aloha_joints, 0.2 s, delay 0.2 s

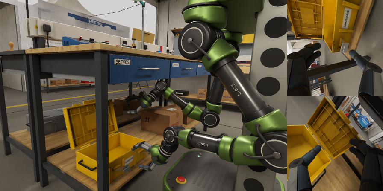R joints -17 2 123 33 -89 29, 572 13 337, 85 41 -33, 52 -54 67, 72, tips 0 -45 146, 12 44 147, -12 44 147. L joints -13 -47 131 -8 -58 19, 340 210 157, 91 5 -40, -40 -2 -92, 73, tips 0 46 146, 12 -44 147, -12 -44 147. Torso joints 112. Camera -103 817 585, 56 -81 -17, -82 -58 2
[-0.229, -0.827, 2.287, -0.145, -1.021, 0.326, 0.58, 0.000, 0.046, 0.146, 0.012, -0.044, 0.147, -0.012, -0.044, 0.147, -0.296, 0.033, 2.139, 0.570, -1.546, 0.499, 0.57, 0.000, -0.045, 0.146, 0.012, 0.044, 0.147, -0.012, 0.044, 0.147, 0.112]

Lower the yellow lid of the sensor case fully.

[-0.119, -0.829, 2.167, -0.149, -0.744, 0.262, 0.58, 0.000, 0.046, 0.146, 0.012, -0.045, 0.147, -0.012, -0.045, 0.147, -0.324, 0.215, 1.881, 0.726, -1.258, 0.449, 0.58, 0.000, -0.046, 0.146, 0.012, 0.044, 0.146, -0.012, 0.044, 0.146, 0.112]
